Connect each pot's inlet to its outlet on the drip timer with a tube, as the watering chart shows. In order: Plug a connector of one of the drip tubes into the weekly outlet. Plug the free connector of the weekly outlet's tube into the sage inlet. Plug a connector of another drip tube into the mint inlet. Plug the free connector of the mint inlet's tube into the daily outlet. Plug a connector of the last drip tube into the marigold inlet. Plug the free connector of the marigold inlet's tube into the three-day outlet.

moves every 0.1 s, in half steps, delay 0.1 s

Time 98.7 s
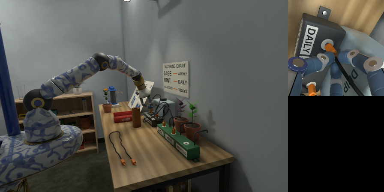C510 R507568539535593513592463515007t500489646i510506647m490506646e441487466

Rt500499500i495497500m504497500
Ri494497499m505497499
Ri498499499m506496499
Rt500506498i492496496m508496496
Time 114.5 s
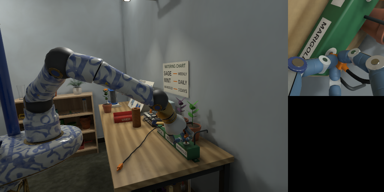C510 R538575413547577542573439531005t500494642i512505644m488505645e436491376

R501508502t500507496
R501508502m531490477
hold
Ri470490479
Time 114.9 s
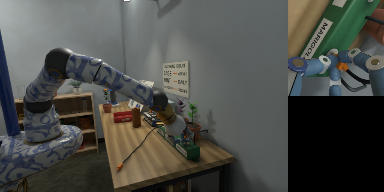C510 R538575412547577542573439531005t500495642i512505644m488505645e436491376

hold
Rt500505497i477492485m524492484
R500504500t500502499i491497496m509497496
R500500500t500499500i501500500m500501500
R500498500500500500500t500498500m499501500
Rt500498500i501501500m499501500
R500496500497498500500t500497500i501501499m499501499
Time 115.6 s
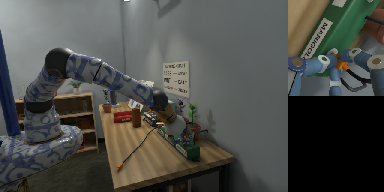C510 R538575412547577542573439531009t500493642i514505645m486506646e436491376

R501494502493496500500
R502490503478486501500
R505488504463474500500i500501500
R506484505456470500500
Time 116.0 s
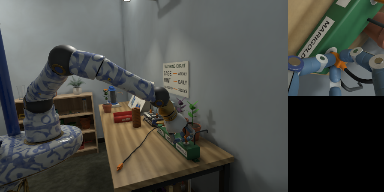C510 R538574413545581538571442539012t500491642i515506644m485507645e437489379

R506482505454468502500
R506478505455466503500
R506480505456466508500
R506486505457466509500i499499500
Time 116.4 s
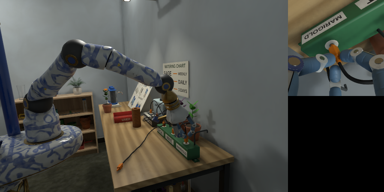C510 R540570413535592517556464575012t500490642i515507644m485507645e442483392

R505490506460466510500t500495502i501501501m499501501
R502494503467470509500t500493504i502502502m499502502
R501498502474478509500t500492504i502503502m498502502
R501500502485488506500
